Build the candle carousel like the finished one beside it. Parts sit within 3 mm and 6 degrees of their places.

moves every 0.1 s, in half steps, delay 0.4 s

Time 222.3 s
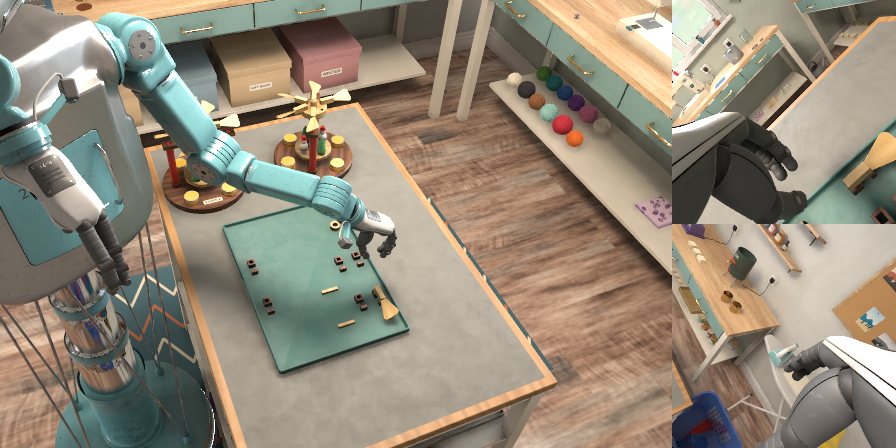C547 R435651374500600500570499429096t515488623i521606624m504606625e364635353 L538779477500600500407500463022t515472624i524435625m506435625e449729504

L502510494
hold
hold
hold
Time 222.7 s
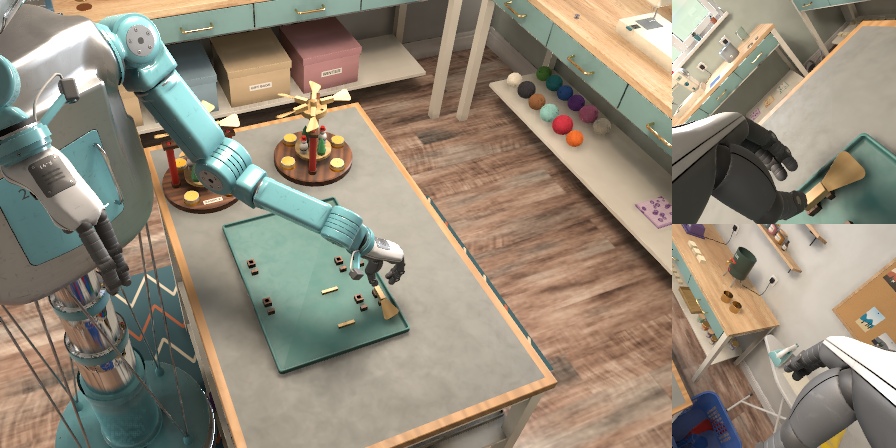C547 R435651374500600500570500429096t515488623i521606624m504606625e364635353 L541785470500600500407500463022t515472624i524435625m506435625e454725496

hold
L500516502
L500534502
L500544500
L500544500t500498500i500502500m500503500
L500536500i500501500m500501500
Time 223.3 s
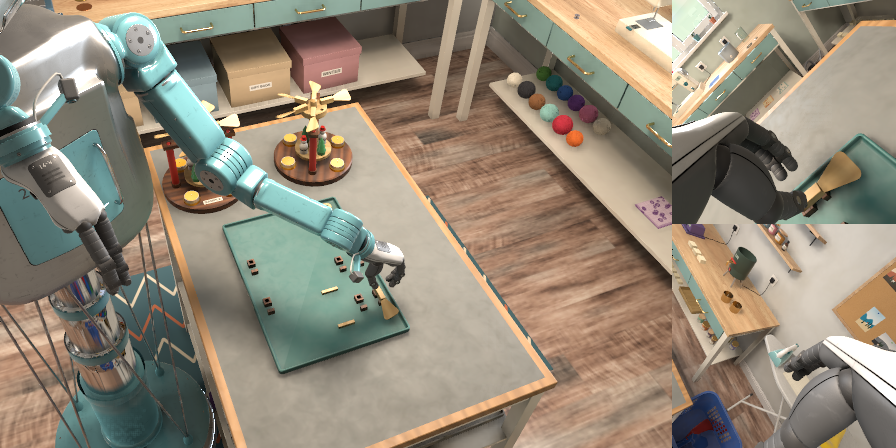C547 R435651374500600500570500429096t515488623i521606624m504606625e364635353 L541785470500600500407500463022t515472624i524435625m506435625e454725496

L500524500t501494499i500502500m500503499
L500512500t500501500i500499500m500501500
Lt500498500i500501500m500502500
Lt500501501i500501500m500500501
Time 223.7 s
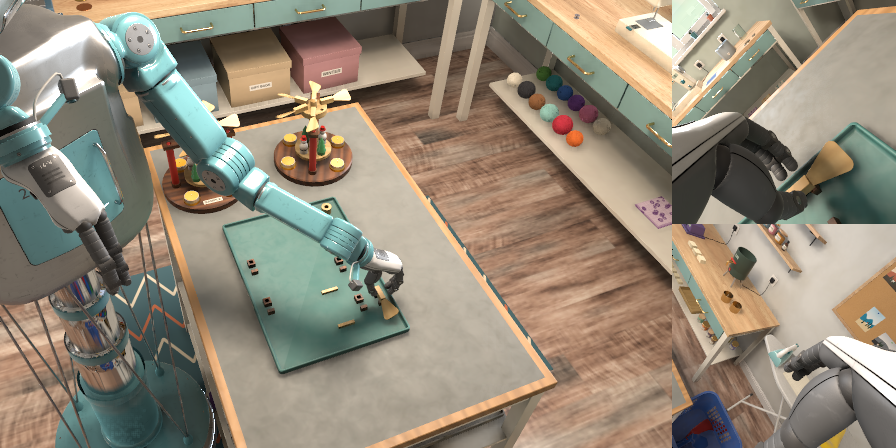C547 R435651374500600500570500429096t515488623i521606624m504606625e364635353 L541794470500600500407500463020t515471624i524436625m506436625e456723494

Lt500499500m500501500
Lt500495499i500503500m500503499
Lt500496500i500504500m500506500
Li500504500m500505500
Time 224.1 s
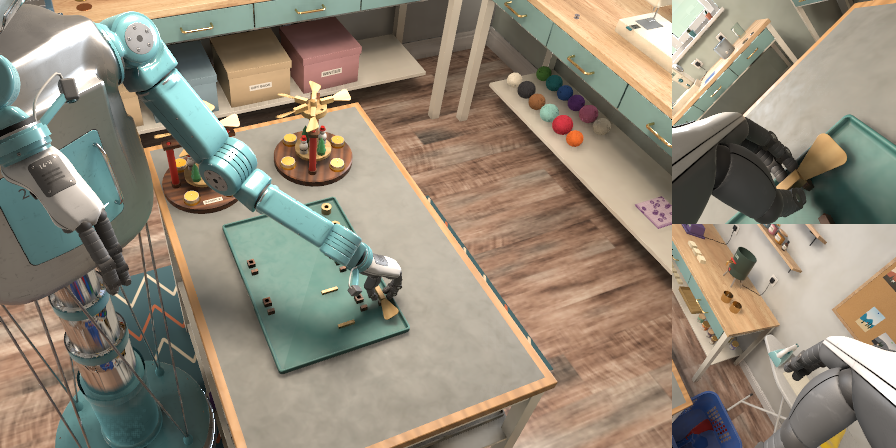C547 R435651374500600500570500429096t515488623i521606624m504606625e364635353 L541796470500600500407500463017t515469624i524437625m506438626e457722493

Lt500498501i500505500m500504500
Lt500503500i500505500m500499499
Lt500499500i500501500m500502500
Lt500494498i500501499m500503499
Lt501489497i499501499m500505498
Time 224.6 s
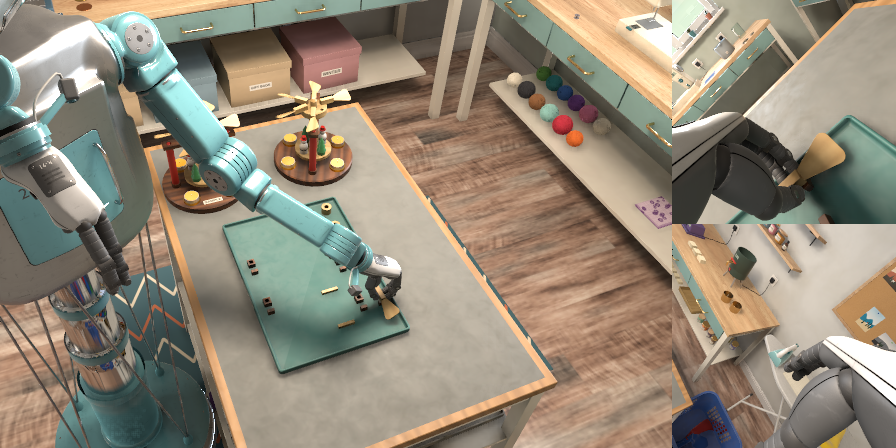C547 R435651374500600500570500429096t515488623i521606624m504606625e364635353 L541796470500600500407500463010t515466624i524441625m506442626e457722493

Lt501491497m500504498
Lt501492498i499503499m500505498
hold
hold
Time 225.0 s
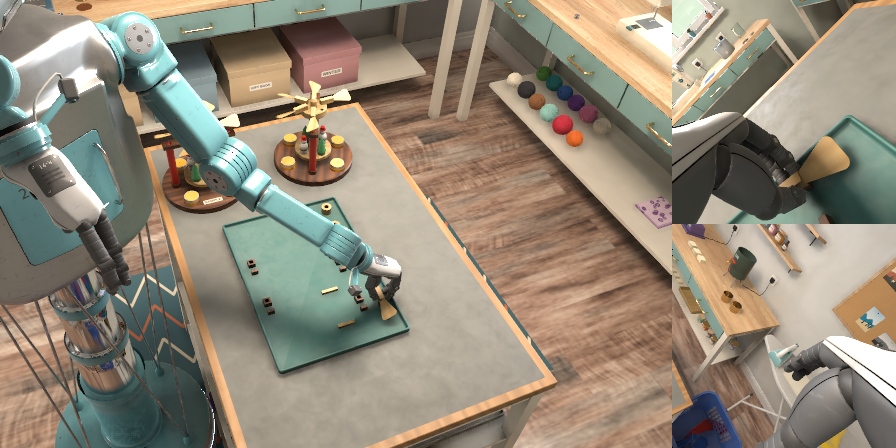C547 R435651374500600500570500429096t515488623i521606624m504606625e364635353 L541796470500600500407500463009t515466624i524442625m506442626e457722493

L500498500
L500488500
L500476500
L498462506
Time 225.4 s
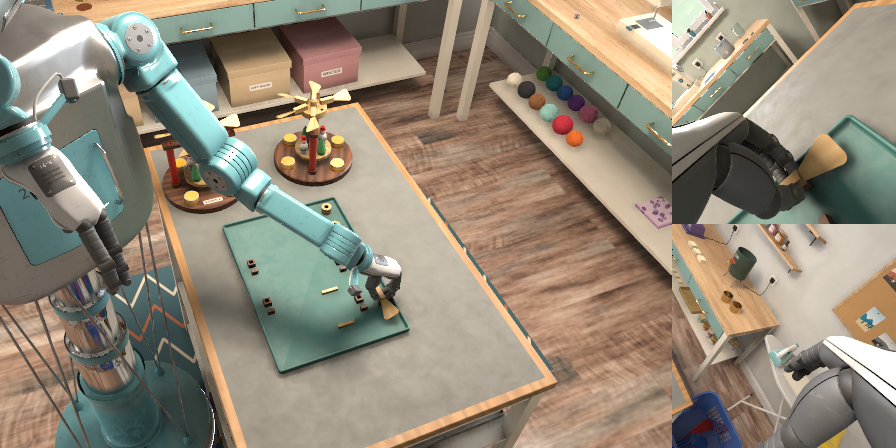C547 R435651374500600500570500429096t515488623i521606624m504606625e364635353 L541796470500600500407500463008t515465624i523442625m507442626e457722493

L494446518
L488434540500498500500
L483432564500494500500
L479438582500492500500e473520564
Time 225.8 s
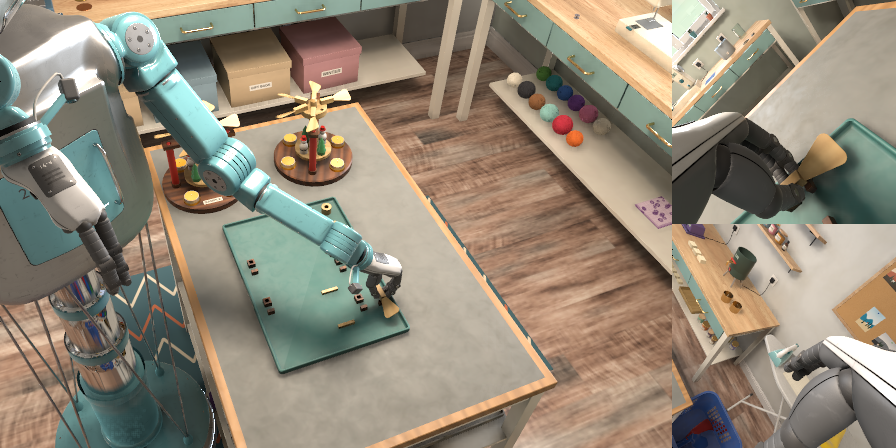C547 R435651374500600500570500429096t515488623i521606624m504606625e364635353 L541793470500600500407500463008t516465624i523442625m507443625e455724495

L477446592500488502500e475516566
L475452596500484502500
L475458598502482500500
L473462600502482500500
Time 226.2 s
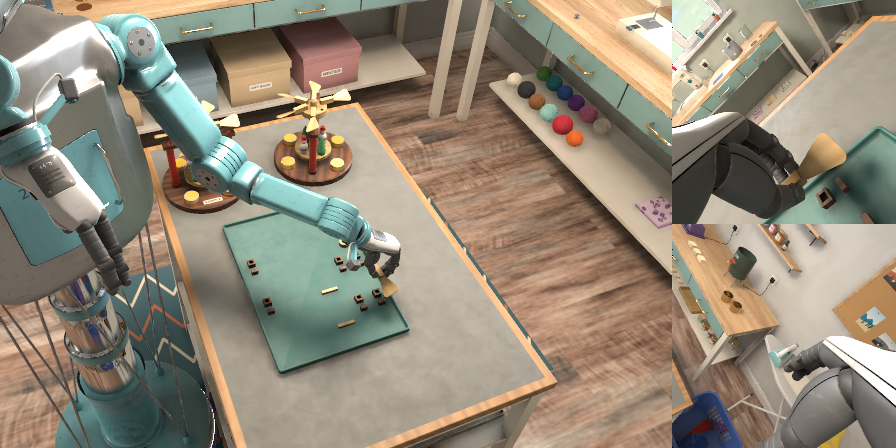C547 R435650374500600500570500429096t515488623i521606624m504606625e364635353 L537778482501600500408500460008t516465624i523442625m507443625e449729505

L473466602500480500500
L473468602500480502500
L475468602500480502500
L475466602500480500500
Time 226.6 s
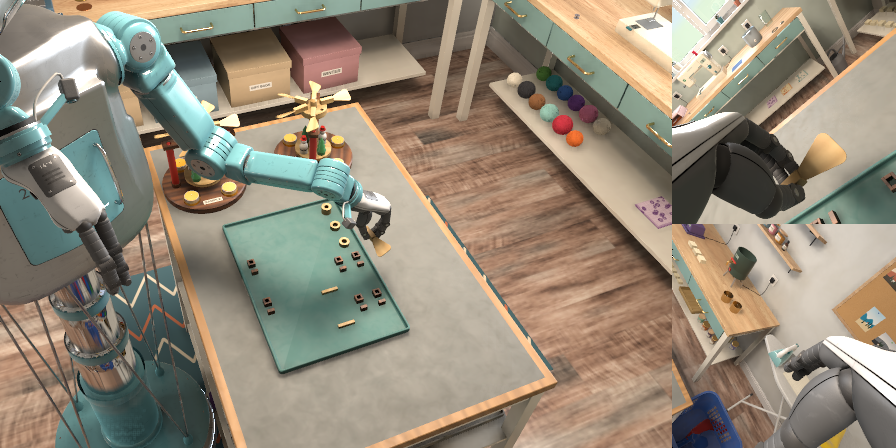C547 R435651374500600500570500429096t515488623i521606624m504606625e364635353 L533770500501600500413500451008t516465624i523442625m507443625e443732517

L473466602502482500500
L473468602502482500500e482490548
L473468602502480500500
L473468602500480502500
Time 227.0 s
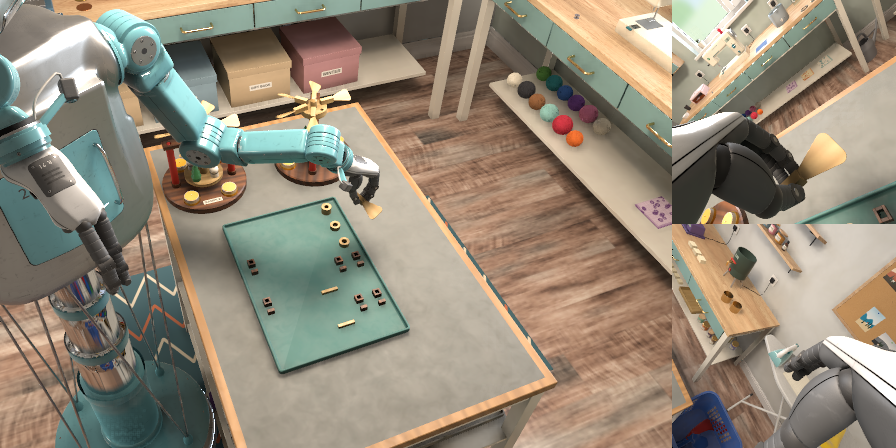C547 R435651374500600500570500429096t515488623i521606624m504606625e364635353 L527762524500600499422500437008t516465624i523442625m507443625e438732527

L473466600500482502500
L473466602500480500500
L473468602502480500500
L473470602502482500500
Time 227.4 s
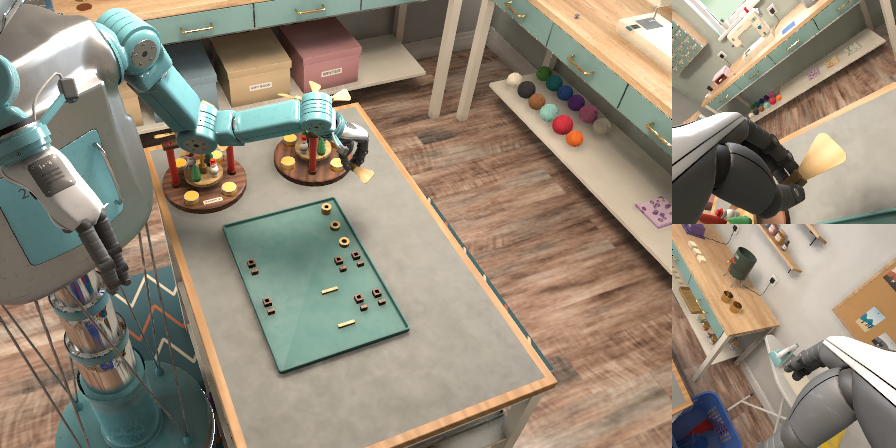C547 R435651374500600500570500429096t515488623i521606624m504606625e364635353 L521755546500600500431500427008t516465624i523442625m507443625e434730536

L473474604502482500500
L475478598500484500500e492482538
L477484588500490500500
L483494568
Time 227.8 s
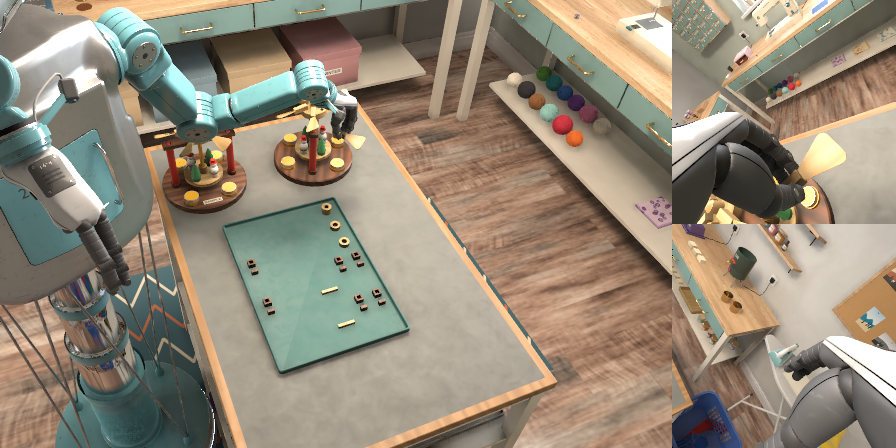C547 R435651374500600500570500429096t515488623i521606624m504606625e364635353 L516749564500600500441500420008t516465624i523442625m507443625e433727543

L488504544502498500500t499493498i500503499m499505498
L494508524
hold
L500502502
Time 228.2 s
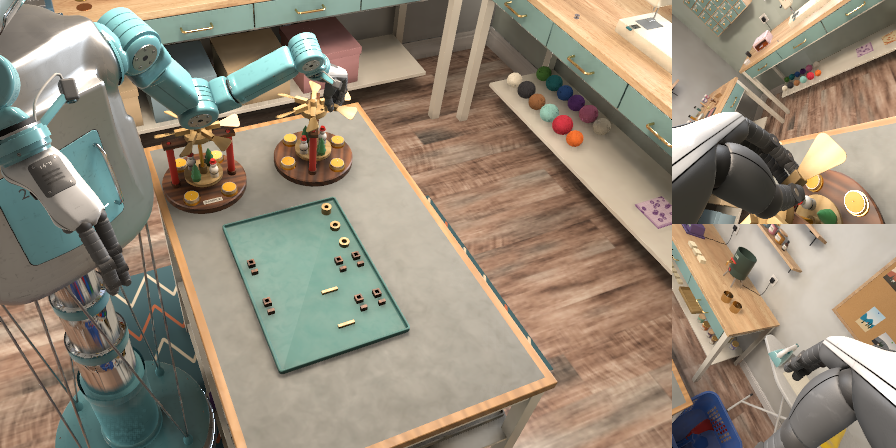C547 R435651374500600500570500429096t515488623i521606624m504606625e364635353 L511745584500600499448500414008t516465624i523442625m507443625e431724550

hold
hold
L494512502498504496500
L490524502498506494500
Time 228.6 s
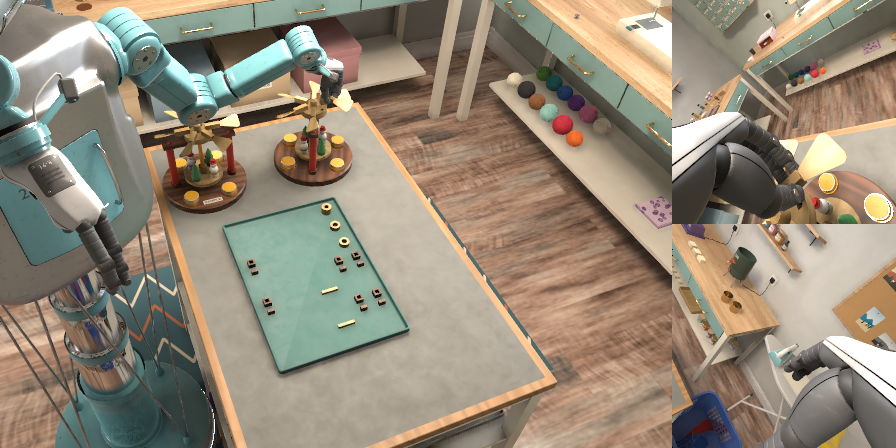C547 R435651374500600500570500429096t515488623i521606624m504606625e364635353 L510746589500600500449500414008t515465624i524442625m506443625e430723550

L492530502498506494500
L498528500
L502526500
L502522498500500498500
L500514500
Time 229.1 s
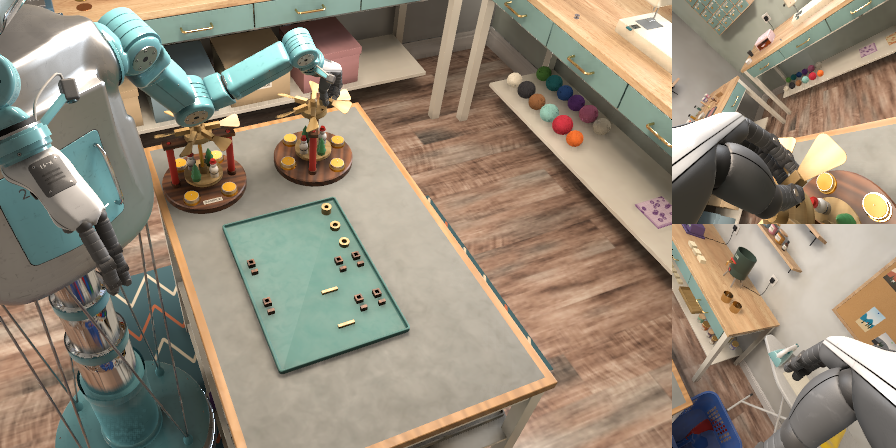C547 R435651374500600500570500429096t515488623i521606624m504606625e364635353 L508750589503600499446501416008t515465624i524442625m506443625e427725549

hold
hold
hold
hold
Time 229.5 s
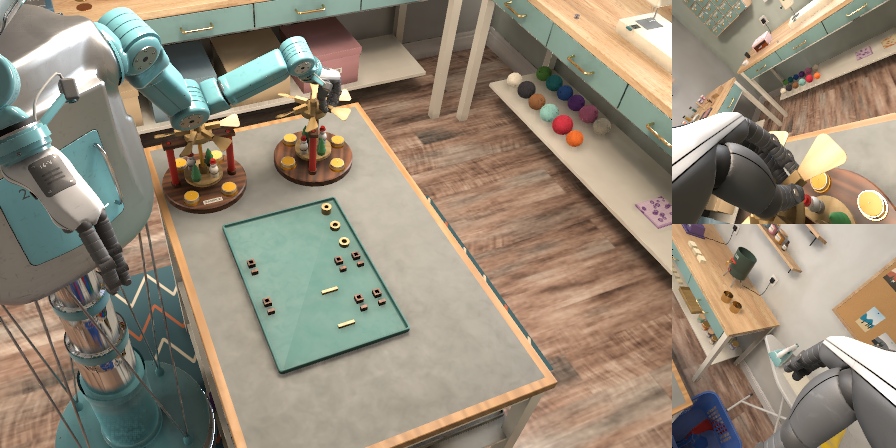C547 R435651374500600500570500429096t515488623i521606624m504606625e364635353 L509754589504600499446501416008t515465624i524442625m506443625e426726548

L504500498502500506500
L506502498506500512500
L508502498508498514500
L506504498506498512500
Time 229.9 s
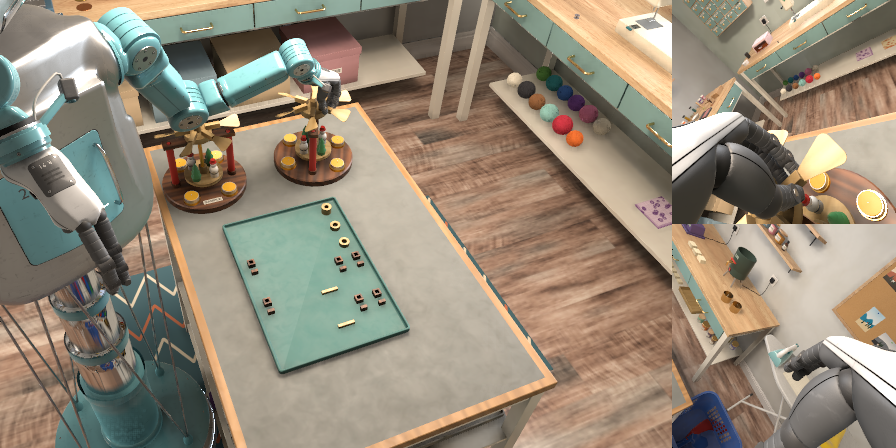C547 R435651374500600500570500429096t515488623i521606624m504606625e364635353 L509754589505600499446502416008t515465624i524442625m506443625e426726548

L504500498504500506500
hold
L500500500
hold
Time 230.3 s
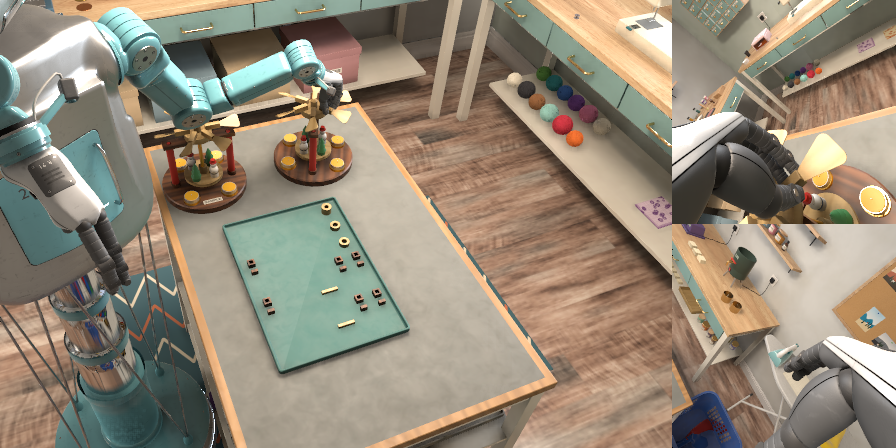C547 R435651374500600500570500429096t515488623i521606624m504606625e364635353 L510755589496600503446501416008t515465624i524442625m506443625e429725549

hold
Li500502499
Lt500497499i500501500m500502499
Lt500501500i500499500m500499500
